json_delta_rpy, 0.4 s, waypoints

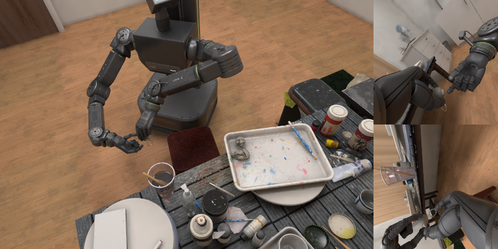R 551 61 2, -39 79 47, 39 61 -69, 28, tips 13 12 105, 12 67 105, 5 37 62, -9 34 55, -18 33 49. L 537 93 29, 29 3 -96, -94 18 -28, 13, tips 13 -22 105, 13 -57 105, 6 -38 53, -9 -35 47, -18 -35 43. Camera 1023 529 859, -56 -27 -78, -35 93 -8

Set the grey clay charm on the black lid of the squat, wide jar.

{"right": {"position": {"x": 15.2, "y": -31.1, "z": -17.6}, "rotation": {"roll": 0.0, "pitch": -0.1, "yaw": 0.0}, "thumb": {"thumb_x": 0.1, "thumb_y": -0.2, "thumb_z": 0.0}, "index": {"index_x": 0.0, "index_y": 0.4, "index_z": 0.0}, "middle": {"middle_x": 0.0, "middle_y": -0.1, "middle_z": -0.6}, "ring": {"ring_x": -0.1, "ring_y": 0.0, "ring_z": -0.9}, "little": {"little_x": -0.2, "little_y": -1.0, "little_z": 0.9}}, "left": {"position": {"x": 32.0, "y": 70.6, "z": 55.6}, "rotation": {"roll": 6.2, "pitch": 1.0, "yaw": -0.6}, "grip": 0.00, "thumb": {"thumb_x": 0.0, "thumb_y": -9.6, "thumb_z": -2.1}, "index": {"index_x": 1.1, "index_y": 8.8, "index_z": -2.0}, "middle": {"middle_x": 0.0, "middle_y": 0.4, "middle_z": 0.3}, "ring": {"ring_x": 0.3, "ring_y": 0.3, "ring_z": 0.2}, "little": {"little_x": 0.3, "little_y": 0.0, "little_z": -0.1}}}
